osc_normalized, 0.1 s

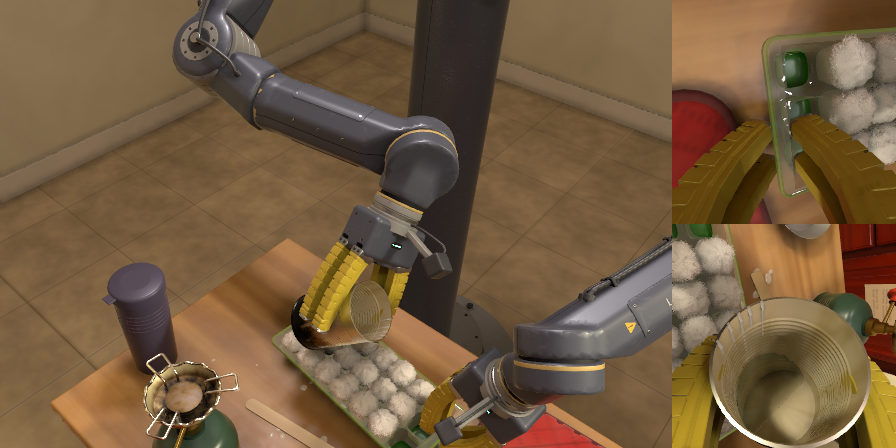R 539 109 137, 64 -8 -76, 67 -43 60, 70. L 533 264 27, 3 -43 -90, -23 -88 41, 12. Camera 1011 404 781, -64 -41 -65, -55 84 1

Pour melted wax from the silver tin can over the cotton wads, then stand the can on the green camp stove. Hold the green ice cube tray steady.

[0.044, -0.014, 0.083, 0.110, 0.007, -0.015, -0.09, 0.000, 0.000, 0.000, 0.000, 0.000, 0.000, 0.81]
